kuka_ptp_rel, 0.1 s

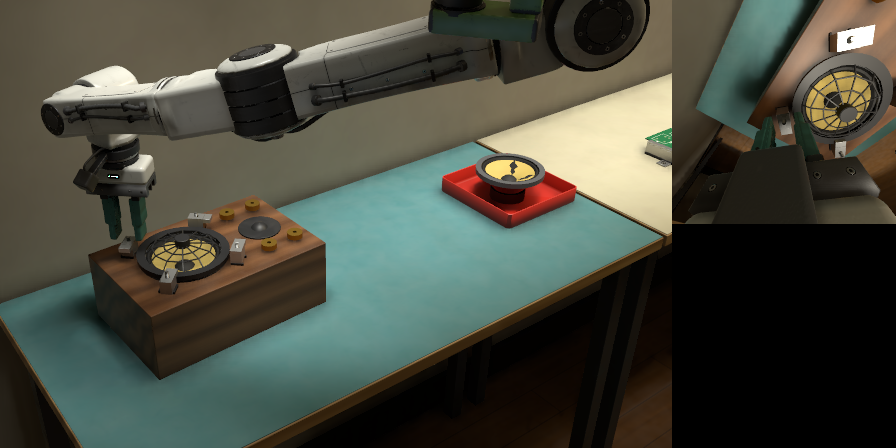R joints -24 76 98 41 -87 -74 61, 964 -17 966, 0 0 -100, -98 -18 0, 29. Torso joints 576. Base. Camera 329 967 1650, 25 -82 -51, -96 -29 0

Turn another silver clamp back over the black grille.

PTP_REL {A1 0.37, A2 -0.51, A3 -0.12, A4 -0.96, A5 0.15, A6 0.34, A7 0.34}
GRIP(9.2)
